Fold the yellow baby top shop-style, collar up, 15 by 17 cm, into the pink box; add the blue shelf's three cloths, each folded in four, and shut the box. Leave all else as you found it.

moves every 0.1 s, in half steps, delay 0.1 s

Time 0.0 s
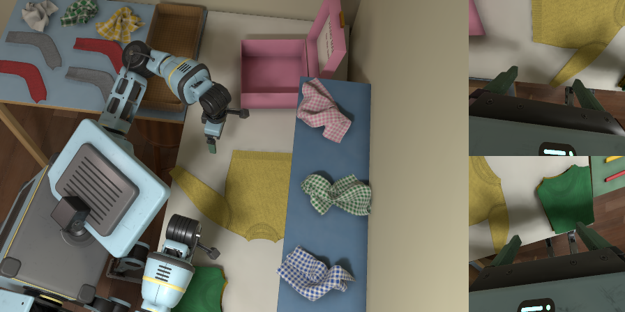C564 R462854340500600500474500403110e433811270 L480855437499600500475500403110e421815484

hold
R500496500 L500496500
R500488500e506506501 L500488500e496482499
R500474500e510506502 L498474500e491466497
R498464500e509496503 L500464500e491454497
R498456500e505486505 L500456500e491446495
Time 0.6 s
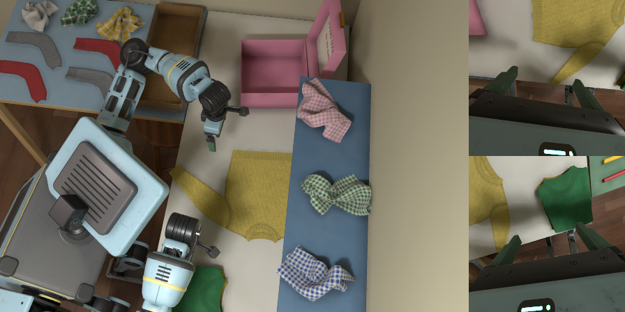C564 R462849340500600500474500403110e434812270 L480849437500600500475500403110e420809484

R500448500500500498500e503478508 L500448500500500498500e491442493
R500450500e501476508 L498448500e491444495
R500452500e499470506 L500450500e493446495
R500458500e499470504 L500458500e495450495
R500460500e499470504 L500460500e495452497
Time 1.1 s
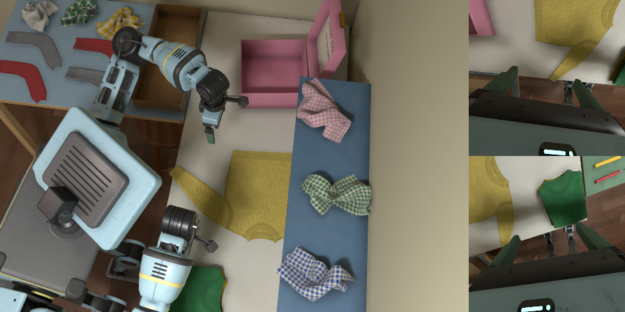C564 R462836340501600500474500403110e434804272 L480836437500600500475500403110e418794482

R500458500e497468505 L500458500e495450497
R500454500e497466507 L500456500e493448495
R500458500e497470507 L498460500e493452497
R500462500e497468505 L500462500e493452497
R500460500e495466505 L500460500e493450497
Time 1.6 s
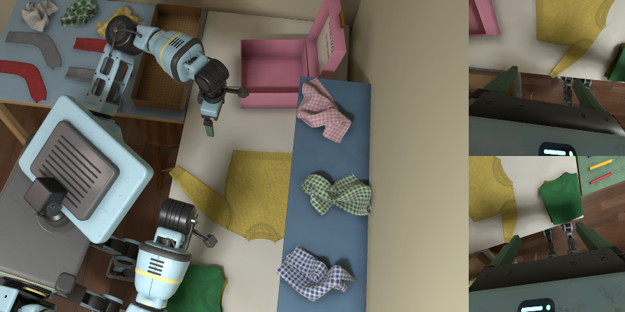C564 R462824340501600500474500403110e433796274 L480825437501600500475500403110e416780481

R500460500e495466505 L500458500e493450497
R498458500500500498500e493466505 L500458500e493448497
R498458500e493466505 L500458500e493446497
R500458500e491464507 L500456500e491442495
R502460500e489464508 L500458500e491442495
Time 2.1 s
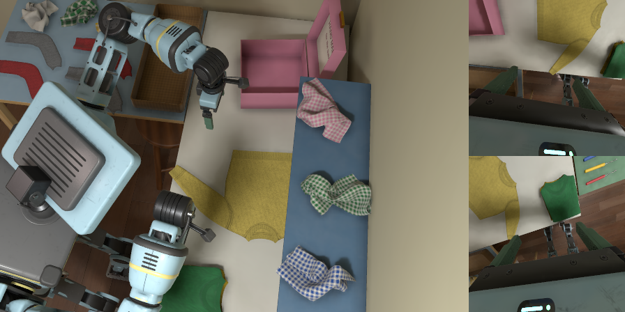C564 R462812340502600499475500403110e431786275 L480813437501600500475500403110e415766480

R500464500e487468510 L500464500e493444495
R500470500500500502500e485472508 L502470500e495444493
R502484500e489486508 L502482500e497454492
R504498499500500502500e497506507 L502496500500500502500e501476494
R504506499500500502500e503514506 L502504500
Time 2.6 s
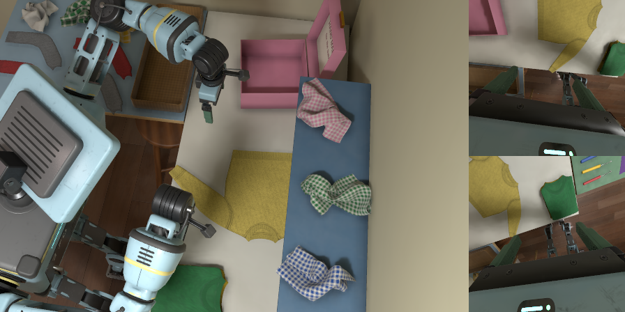C564 R462806340501600500474500403110e428780277 L480807437500600500475500403110e414754478

hold
hold
hold
hold
B500501500
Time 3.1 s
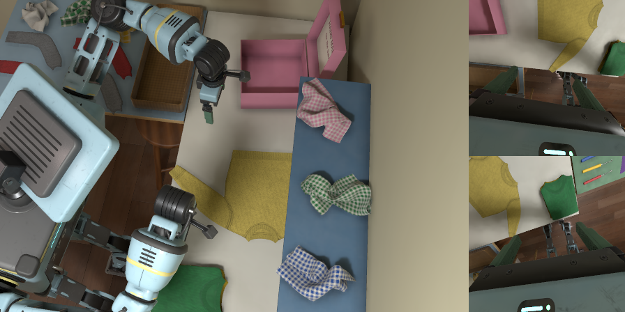C564 R462807339500600500474500403110e429782278 L480807437499600500475500403110e414753478

B500505501
B499510503
B499515504
B498519505
B498523507
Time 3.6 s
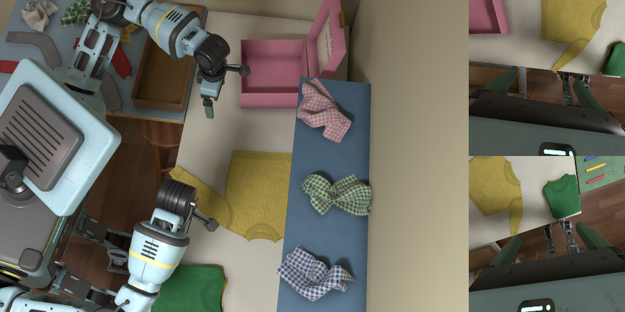C564 R464807346500600500475500403110e430782284 L480807444500600500476500403110e414753484

L500500502 B497527508
B497530509
B497533509
B497535510
B497536510
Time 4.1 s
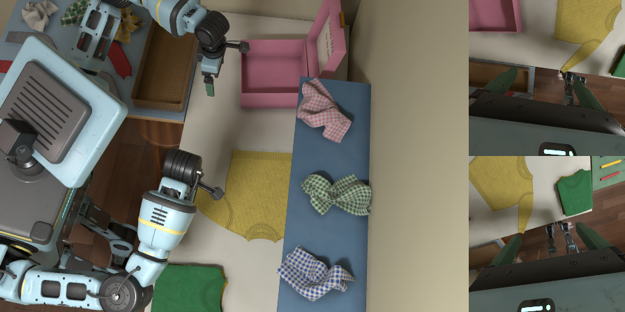C564 R466807367500600500479500402110e435782303 L480807465500600500479500402110e412754503

B497537510
B497538510
B497537511
B496536510
B497534510
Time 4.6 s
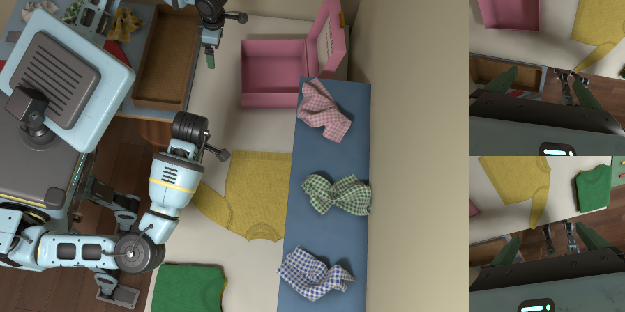C564 R469807391500600500483500402110e440782326 L479807490500600500483500401110e410754525

B497532509
B497530508
B498526507
B498522506
B498518505
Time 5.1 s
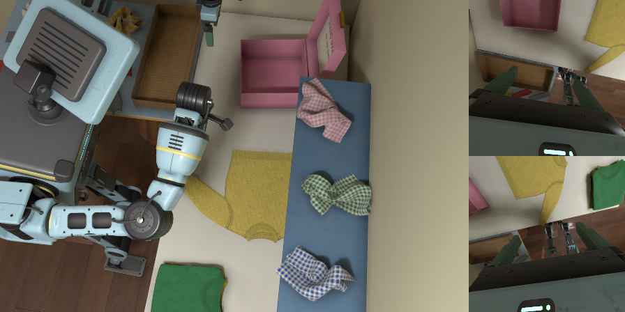C564 R470807408500600499485500401110e443782341 L477807507500600500486500401110e407754539

B499514504
B500509503
hold
hold
hold
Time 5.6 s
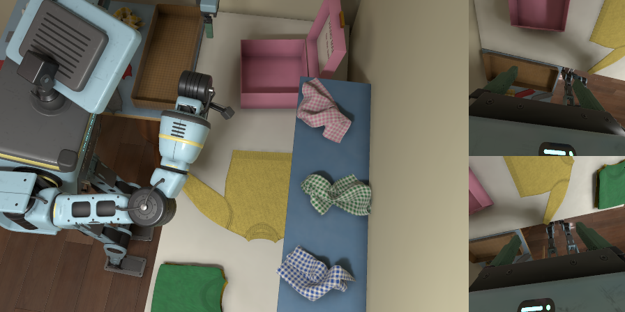C564 R471807415500600500486500401110e445782349 L477807513500600500487500401110e406754546

hold
hold
hold
hold
hold
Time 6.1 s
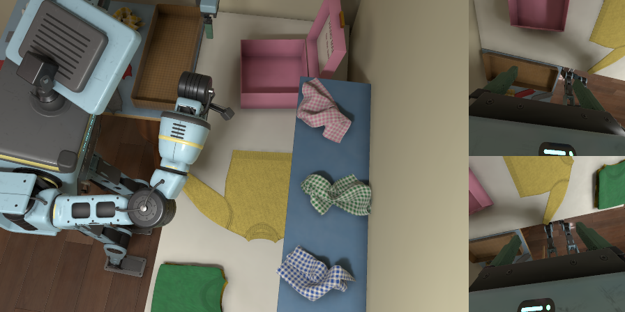C564 R471807414500600500486500401110e445782349 L477807513500600500487500401110e406754546

hold
hold
L499502504
L495502509498500500500
L490502514496498501500
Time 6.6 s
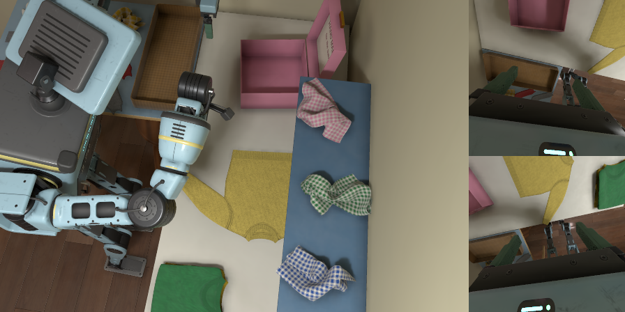C564 R471807414500600500486500401110e445782349 L476807514500600500487500401110e406754546

L486504516496498501500e484510513
L485508519494498501500e480510513
L483510521492498501500e478514516
L479514521490500503500e477524520
L477516522490500503500e477528522
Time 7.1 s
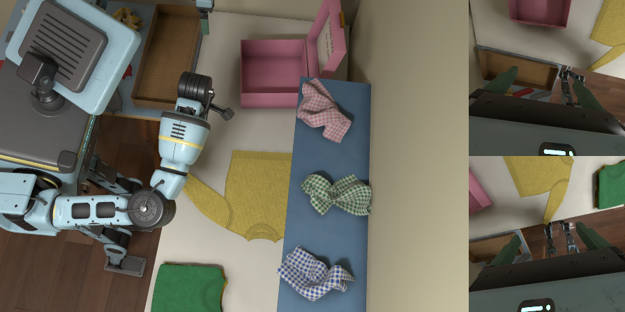C564 R471807414500600500486500401110e445782349 L472810519498600493489493401110e400759551

L475522522488500502500e473534524
L477524520486502500500e474542526
L478532516484504502500e476548526
L481538511484506502500e481550523
L485544506484508502500e483558523
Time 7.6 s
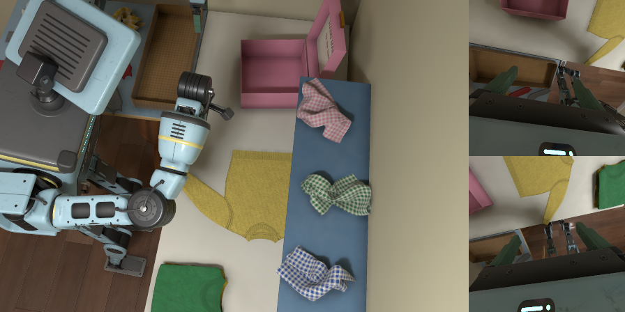C564 R471807414500600500486500401110e445782349 L466817524497598480487480403110e394770558

L490550500484510500500
L495554491482512499500e498568516
L499556482482516499500e504574514
L503556469484520498500e515574508
L508558458486522498500e527570502
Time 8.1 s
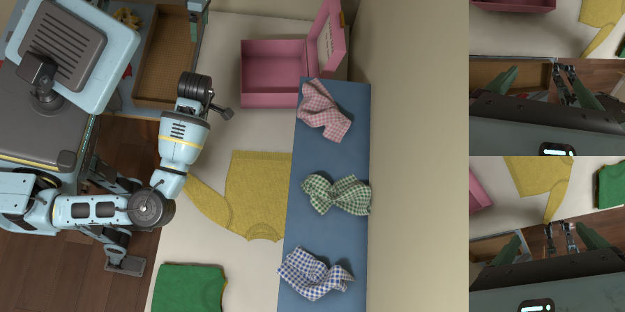C564 R471807414500600500486500401110e444782349 L464832521494593465474464410110e394789562

L514558449485526496500e538572494
L523558440487530494500e547568489
L528554429489532494500e556564481
L530550420493536491500e567556474
L529546415496538488500e568544469
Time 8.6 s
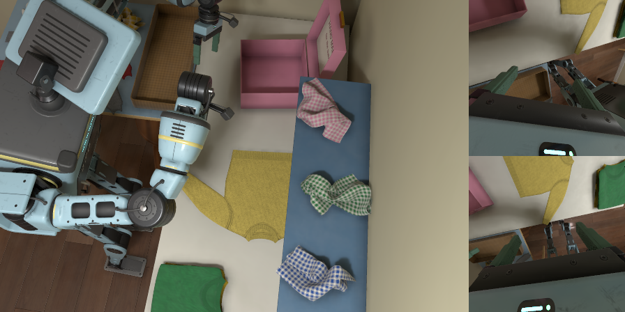C564 R471807414500600500486500401110e445782349 L470847504487589457449457426110e408807558

L531538412498538488500e569534465
L529528411502540486500e573522460
L525522411504542485500e572512457
L523516413506542485500e572504453
L522510418508540485500e567494451
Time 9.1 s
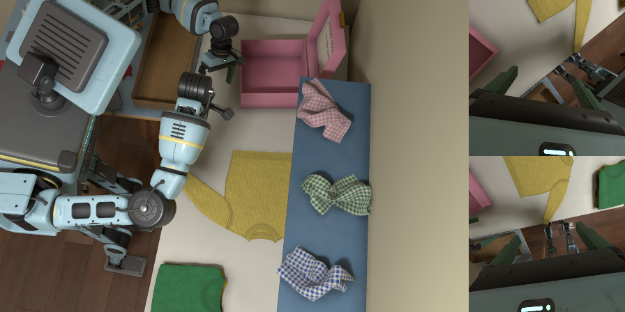C564 R471807414500600500486500401110e445782349 L477854482483591463422464448110e423812549

L519508424512538484500e563486452
L518504432511538482500e557480453
L515502441514536484500e552476454
L514498447514534484500e548470454
L513496455514530484500e542468455
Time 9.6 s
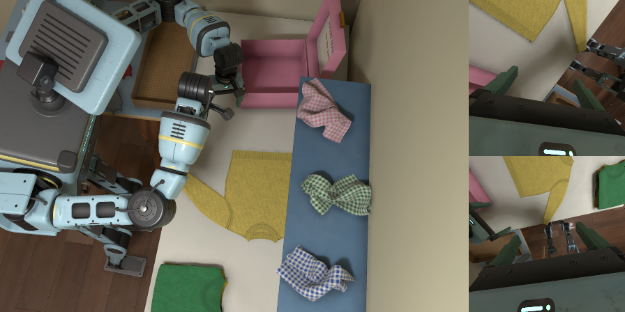C564 R471807414500600500486500401110e445782349 L482856462487597481404483479110e443806533

L515496463514528486500e534468460
L514494470514524486500e529468463
L510496476514520488500e525472466
L509494480513518490500e520474471
L508496485509516493500e515478477
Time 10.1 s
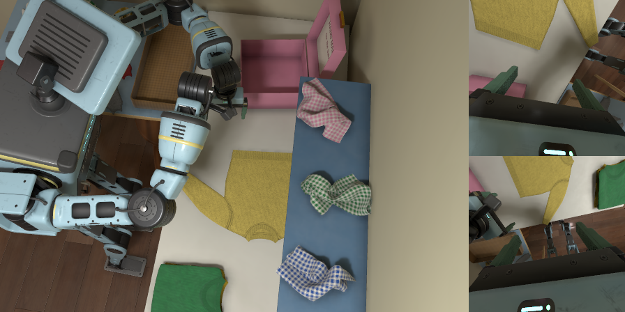C564 R471807414500600500486500401110e445782349 L485855455495600494400495498110e449800525

L508496489507512493500e510482484
L505498493505508495500e508488487
L503496495504504497500
hold
hold
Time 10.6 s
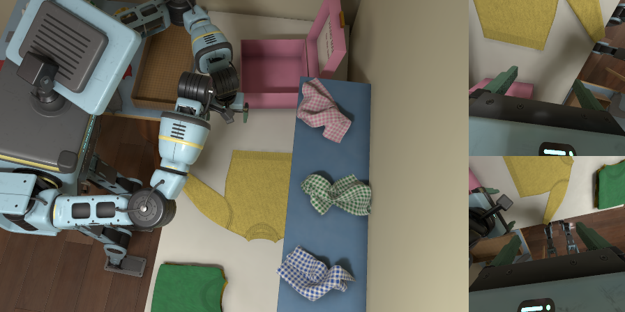C564 R471807414500600500486500401110e445782349 L487854452500600500400500507110e452796521

R505516493500486500496e498498488 L502508500500500500496
R510534486500474500491e496498476 L506518497500500500491
R513546482500470500500e495496468 L507524495
R515550479500470500496e495492466 L507526495500500500496
R515556477500468500500e495494468 L508528497
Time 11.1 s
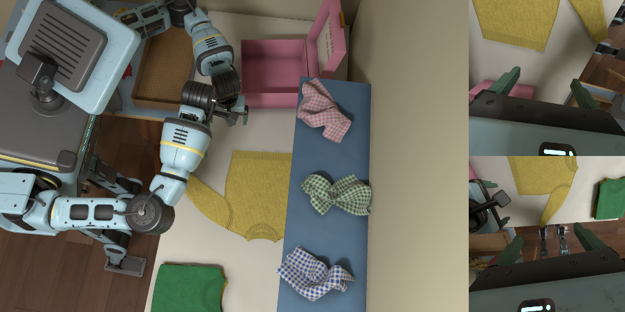C564 R473816411500600500507500400097e444781343 L488859452500600500400500507097e453798519

R516558475500468500496e495504468 L510528497500500498496
R518564473500470500500e498522472 L511532494
R520570471500470500496 L511536494500500500496
R522572470500468500500 L513536492
R523576468500468500495 L511538492500500500495
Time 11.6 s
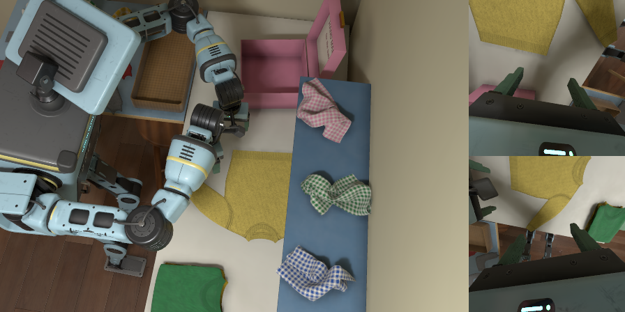C564 R478834403500600500536500407089e443788336 L491868450500600500400500507089e454802517

R521578468500470500500 L513538494
R523580466500470500496 L513540494500500500496
R523580466500470500500e495538479 L513540494
R523582466502470500496e495536481 L513542494500500500496
R523580466502468498500 L513540492
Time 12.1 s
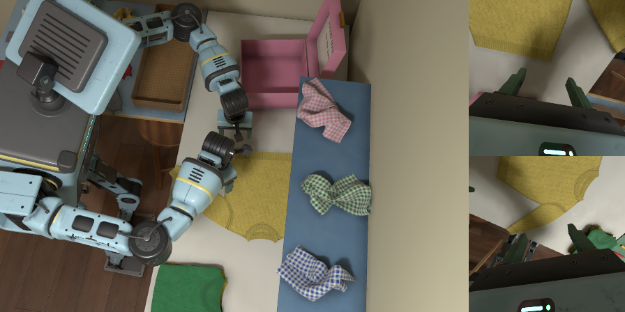C564 R484855394500600500561500421076e442799330 L494879449500600500400500507076e455807513

R523580466500468498495 L511540492500500500495
R523578468500470500500 L513538494
R522578470500470500496 L511540494500500498496
R521576468500470500500 L511538492e504514483
R519572469500468500496 L511536494500500500496e504512483
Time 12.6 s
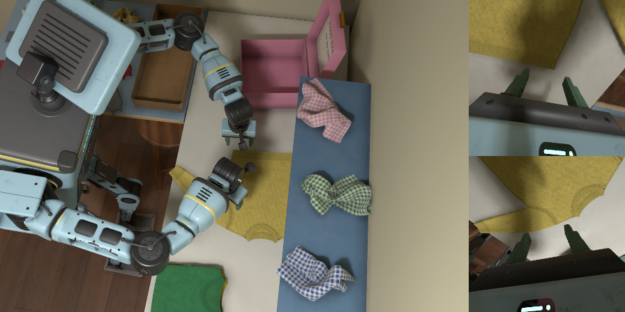C564 R490877385499600500582500442067e441810328 L497889447500600500400500506067e456813508

R520568473500468498500 L511534494e504514483
R518566475500470498496 L509532495500500500496e502516486
R517558477500470500500 L511528494e500516486
R515554477500468500495 L509528495500500500495e500514486
R513550480500468500500 L508526497
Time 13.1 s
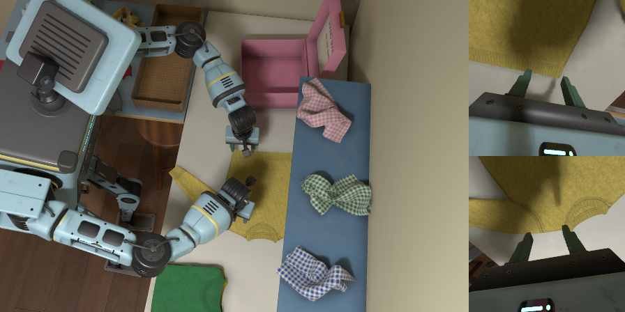C564 R495894378500600500595500469054e440818329 L500898445500600500400500506054e457817503

R511544482500470498496 L506522497500500500496
R510534484500470498500 L506516497
R508526489500472500500 L504514497
R505514493500482500500 L502508498
L502502500
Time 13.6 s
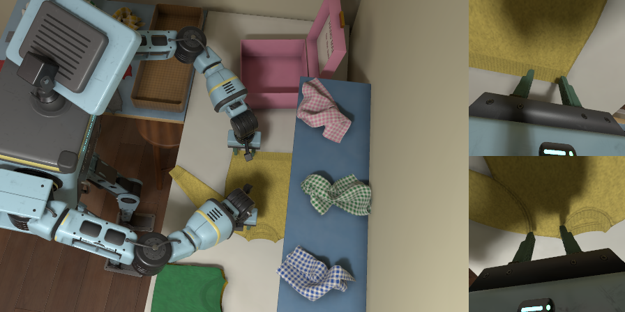C564 R497902375500600500600500493050e439822331 L501902445500600500400500507050e457819501

R500500500
hold
hold
R500504500 L500504500
R502508500 L500510502
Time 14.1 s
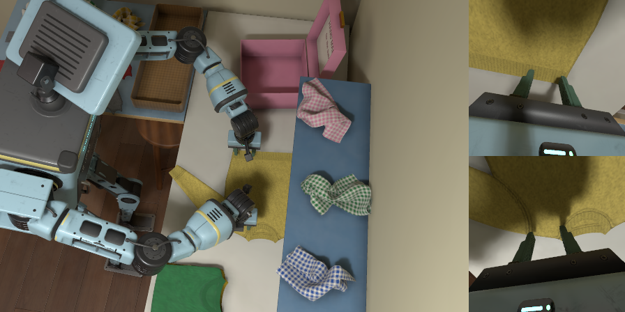C564 R497902375500600500600500493050e439823331 L501902445500600500400500506050e457819501

R502512502 L501514504
R502514502 L503516504
R502514500 L500516502
R500514500 L500516502
R500512500e501500508 L503512504
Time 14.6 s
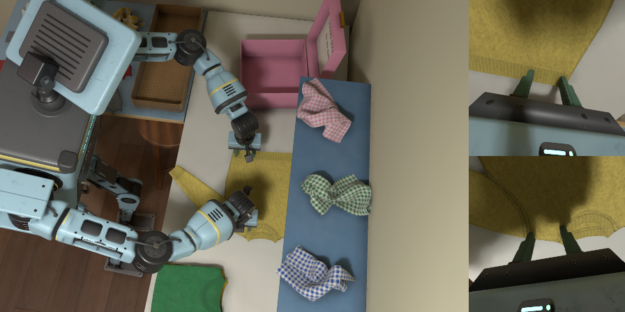C564 R498906375500600500600500493050e439824333 L501906445500600500400500507050e457821500

R500510500 L503508504
L500504502
hold
hold
hold
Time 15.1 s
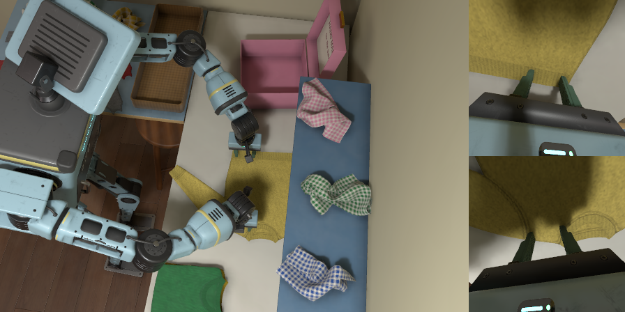C564 R498907375500600500600500493050e439824334 L502908446500600500400500507050e456822500

L500504500
R500504500500500502494 L500504500498500500494
L500504500
hold
hold
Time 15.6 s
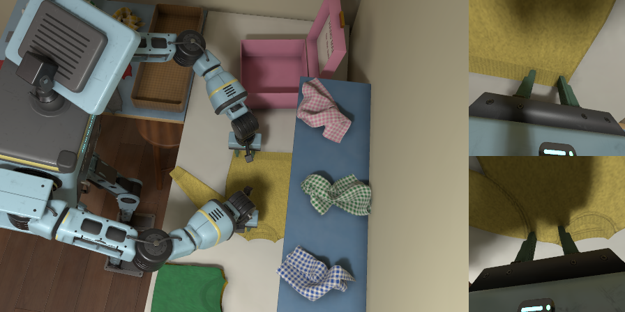C564 R498907375500600500600500493044e439824334 L502908446500600499400500507044e456822500

R498504500500500500495 L502504500502500498495
hold
L500504500500500500500
hold
R498504500500500502494 L500504500500500500494
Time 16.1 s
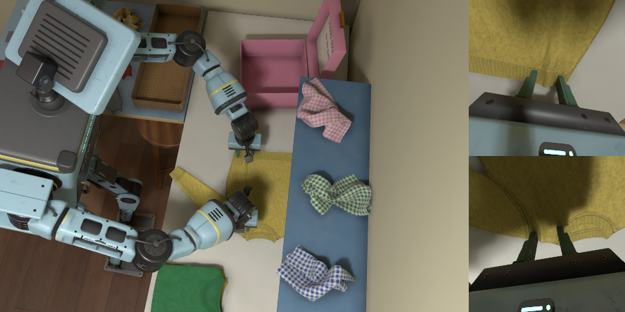C564 R498907375500600500600500493039e439824334 L502908446500600500400500506039e456822500

hold
hold
hold
R500504500500500500494 L500504500500500500495
hold
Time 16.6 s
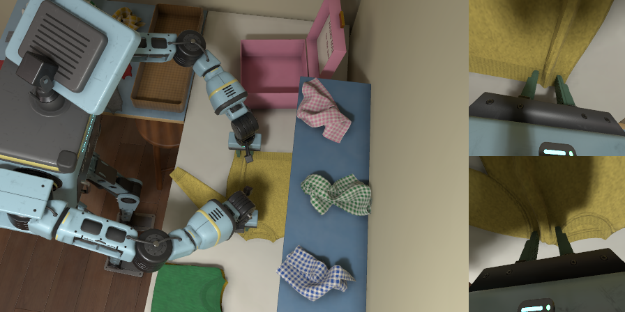C564 R498907375500600500600500493027e439824334 L502908446500600500400500506028e456822500

L502504500500500500497
hold
hold
hold
R498504500500500502495 L500504500500500500497
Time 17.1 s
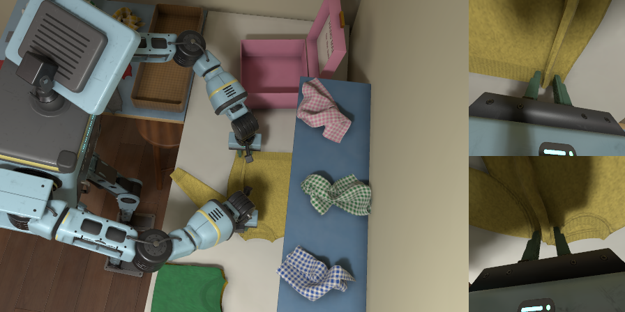C564 R498907375500600500600500493027e439824334 L502908446500600500400500506025e456822500

hold
hold
hold
hold
hold
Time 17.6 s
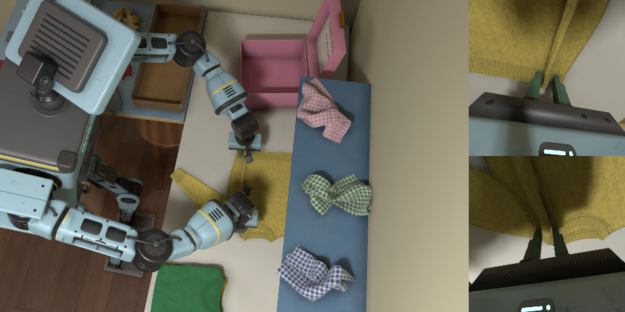C564 R498907375500600500600500493022e439824334 L502908446500600500400500506023e456822500

hold
hold
hold
hold
hold
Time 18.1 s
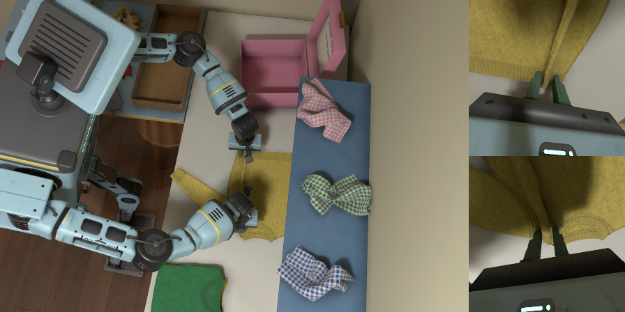C564 R498907375500600500600500493022e439824334 L502908446500600500400500506023e456822500

hold
hold
hold
hold
hold
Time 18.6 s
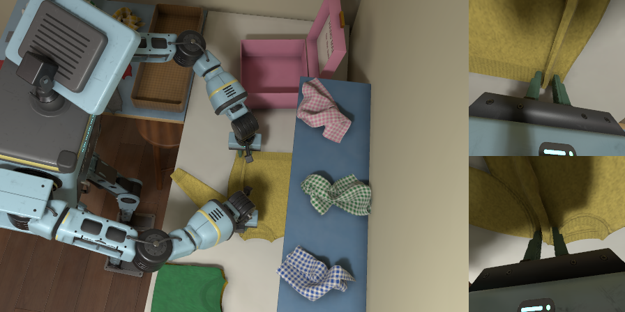C564 R498907375500600500600500493022e439824334 L502908446500600500400500506023e456822500

hold
hold
hold
hold
hold
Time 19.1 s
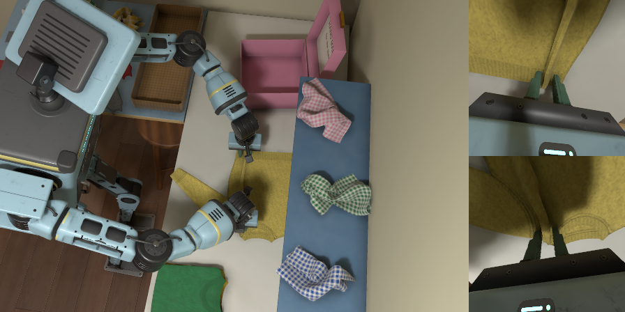C564 R498907375500600500600500493022e439824334 L502908446500600500400500506023e456822500

hold
hold
hold
hold
hold
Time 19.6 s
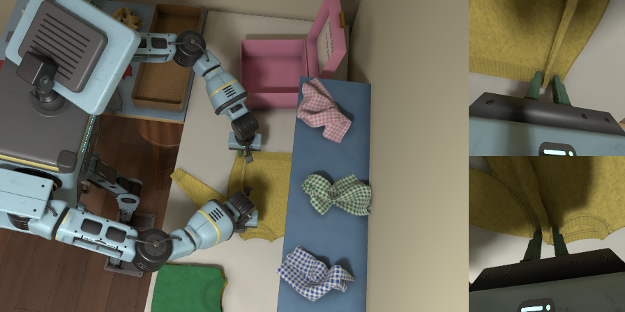C564 R498907375500600500600500493022e439824334 L502908446500600500400500506023e456822500

hold
hold
hold
hold
hold
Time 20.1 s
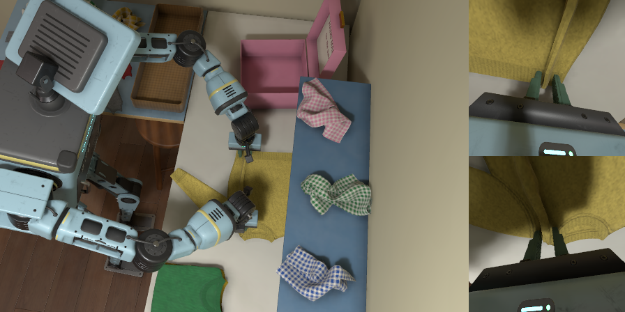C564 R498907375500600500600500493022e439824334 L502908446500600500400500506023e456822500

hold
hold
hold
hold
hold
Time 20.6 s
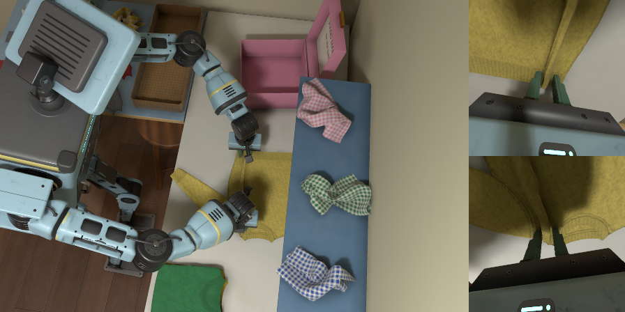C564 R498907375500600500600500493022e439824334 L502908446500600500400500506023e456822500

hold
hold
hold
hold
hold
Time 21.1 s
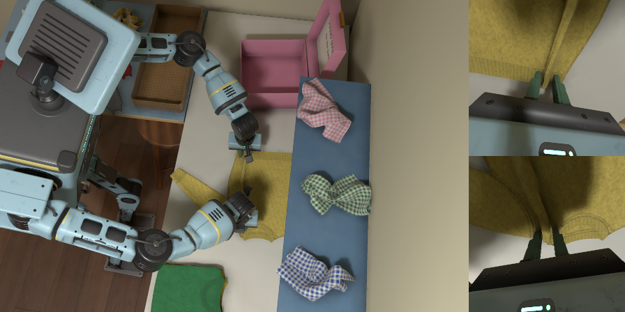C564 R498907375500600500600500493022e439824334 L502908446500600500400500506023e456822500

hold
hold
hold
hold
hold
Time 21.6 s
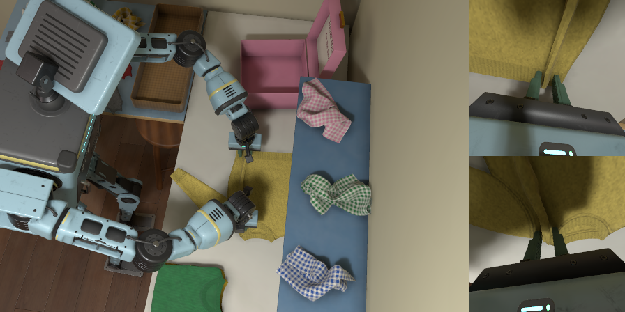C564 R498907375500600500600500493022e439824334 L502908446500600500400500506023e456822500

hold
hold
hold
hold
R500504500500500500494 L500504500500500500494
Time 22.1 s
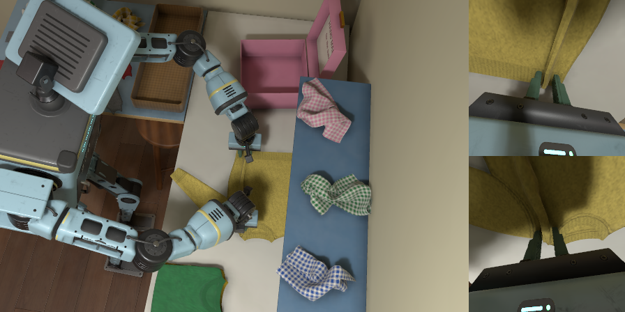C564 R498907375500600500600500493022e439824334 L502908446500600500400500506023e456822500

hold
hold
hold
R498504500500500502495 L500504502500500500495
hold
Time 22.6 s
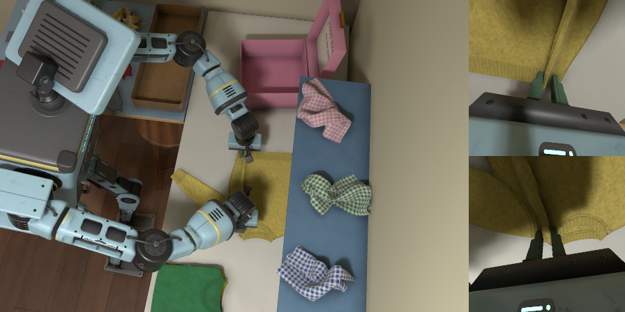C564 R498907375500600500600500493012e439824334 L502908446500600500400500506012e456822500

R498504500500500500497 L500504500500500500497
hold
R498504498500500500503 L500504500500500500503
hold
R500504500500500502497 L500504502500500500497
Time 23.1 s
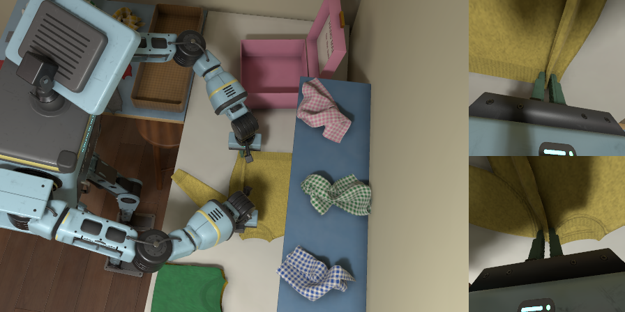C564 R498907375501600500600499493011e439824334 L502908446500600500400500506011e456822500

hold
hold
L500504500
R498504500500500500495 L500504500500500500495
hold
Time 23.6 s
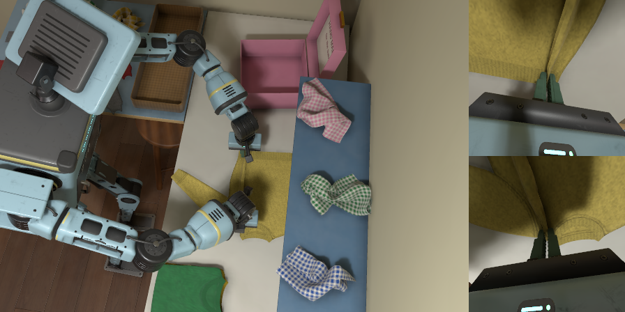C564 R498907375500600500600500493004e439824334 L502908446500600500400500506004e456822500

hold
hold
hold
hold
hold
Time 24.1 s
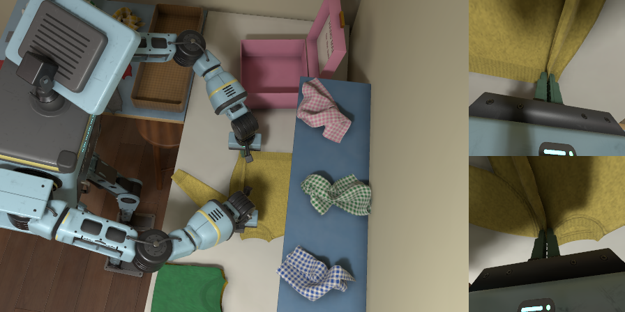C564 R498907375500600500600500493004e439824334 L502908446500600500400500506004e456822500

hold
hold
hold
R498492498 L500492500
R496480499 L498480500
